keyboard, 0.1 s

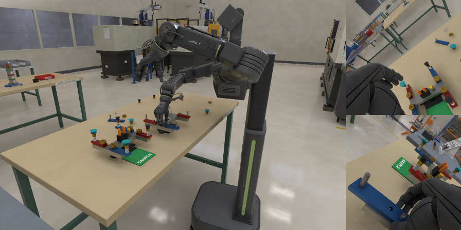R -49 449 1043, 7 100 -5, -53 0 -85, 20, tips 13 22 105, 20 55 105, 5 55 104, -9 35 47, -18 35 42. L -91 172 856, 0 100 0, 93 0 -37, 81, tips 13 10 103, 18 -89 104, 3 -89 105, -11 -90 102, -24 -88 86. Base. Camera 521, 0 36 93, 100 0 0

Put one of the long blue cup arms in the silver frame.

R> z2 index 0 1 0
